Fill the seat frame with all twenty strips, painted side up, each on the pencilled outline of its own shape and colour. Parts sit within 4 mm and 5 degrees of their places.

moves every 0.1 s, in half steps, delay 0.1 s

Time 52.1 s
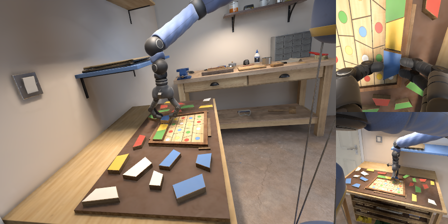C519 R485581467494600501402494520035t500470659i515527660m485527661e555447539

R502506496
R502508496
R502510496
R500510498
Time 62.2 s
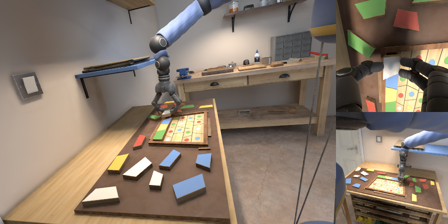C519 R488578484494600501598506480035t500470659i515527660m485527660e565441547

R502498500500500502500
R502496498
hold
R502496498500500500500
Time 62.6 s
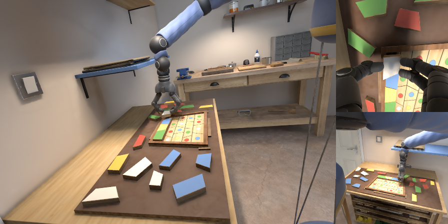C519 R487579484493600501598507480035t500470659i515527660m485527660e565441547

hold
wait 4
R504496498
hold
hold
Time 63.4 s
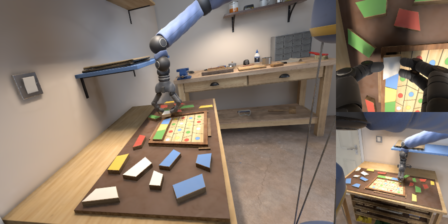C519 R488579485494600501598506480035t500470659i515527660m485527660e565441547

hold
R506500500500498500500
R512502503
R510502503
R504502500
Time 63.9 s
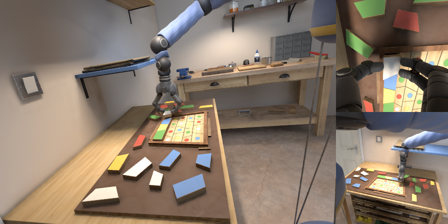C519 R489579485494600501598506481035t500470659i515527660m485527660e566441548

R502506498
R502510498
R500508496
R500506494
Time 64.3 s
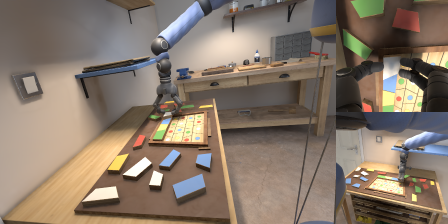C519 R489582485494600501598506481035t500470659i515527660m485527660e566442547

R502506494
R504510496
R500510498
R498508498
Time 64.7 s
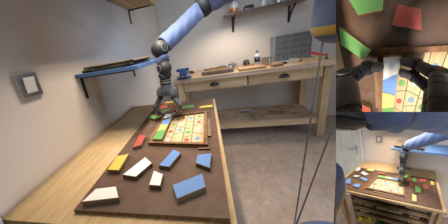C519 R489584485494600501598506481035t500470659i515527660m485527660e565443546

hold
R502500498
R502498498
hold
hold
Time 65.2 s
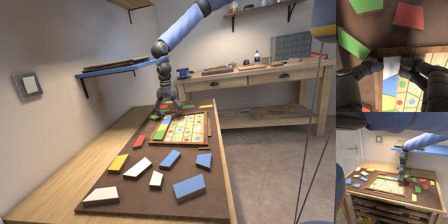C519 R488585485494600501598506481035t500470659i515527660m485527660e564444546

Rt500504499i500497499m500497499
Rt500501500i500499500m500499500
Rt500498500i500502500m500502500
Rt500497500i500503500m500503500
Rt500496500i500504500m500504500
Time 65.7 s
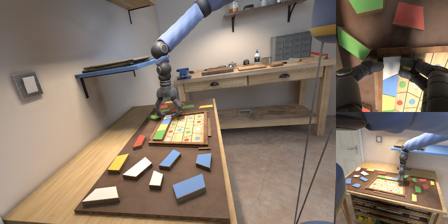C519 R488585485494600501598506481037t500469659i515528660m485528660e564444546

Rt500498500i500503500m500503500
hold
Rt500501500
R502492498
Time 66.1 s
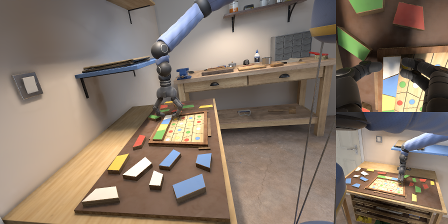C519 R488585485494600501598506481043t500466659i515531660m485531660e564444546

R502484498
R502474494
R501470488e494486498
R500474472
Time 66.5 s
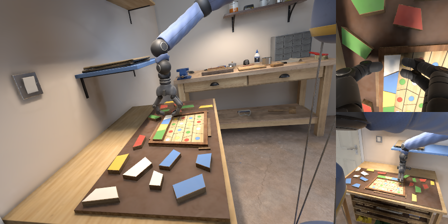C519 R488581484494600501598506481042t500467659i515531660m485531660e564442547

R497484448
R497494420
R492498395500498498500
R491496381e428516438
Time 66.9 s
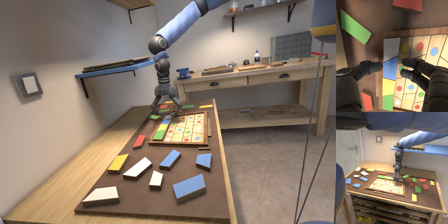C519 R487580465494600501598506481042t500467659i515531660m485531660e555443540

R491496375e424510431
R492496373500498498500
R494496373
R491496375500500498500
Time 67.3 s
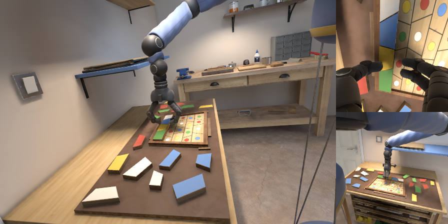C519 R485580442495600501598505482042t500467659i515531660m485531660e540446524

R491498375500500498500
R492498373498498498500e435516408
R492496373498498498500e440514406
R491496375500498498500e442514400
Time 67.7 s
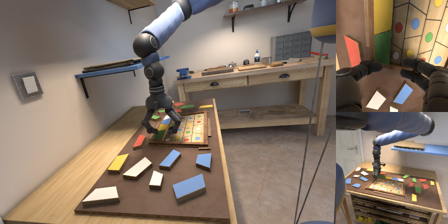C519 R482580415497600500598503483042t500467659i515531660m485531660e525449504

R491496375500500498500e448516401
R492496373498500498500e452516397
R491496375
R491498375500498500500
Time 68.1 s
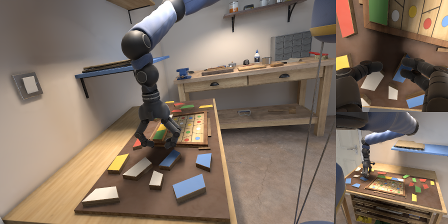C519 R480580388499600500599501483042t500467659i515531660m485531660e515452482

R493502379500498500500
R495510391
R495514414
R498512440e489512443
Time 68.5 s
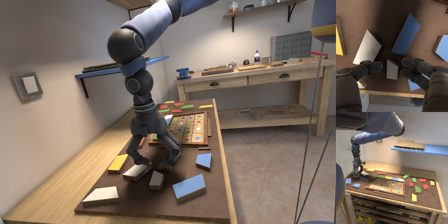C519 R479582365500600500599500484042t500467659i515531660m485531660e509456461

R498508466
R501504486
R502502496500500500500
R502498498
